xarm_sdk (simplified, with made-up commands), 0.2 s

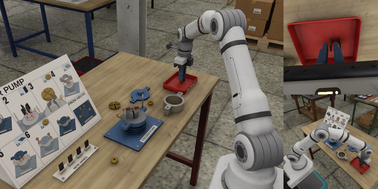R 455 -486 42, 0 1 -100, -14 -99 -1, 13. Camera 113 694 725, 36 -76 -55, -90 -44 0
arm.set_servo_cartesian([455.5, -485.8, 42.2, -179.5, 0.1, -8.0])
arm.set_gripper_position(98)

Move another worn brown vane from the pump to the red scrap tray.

arm.set_servo_cartesian([455.5, -485.9, 42.6, -179.5, 0.1, -8.0])
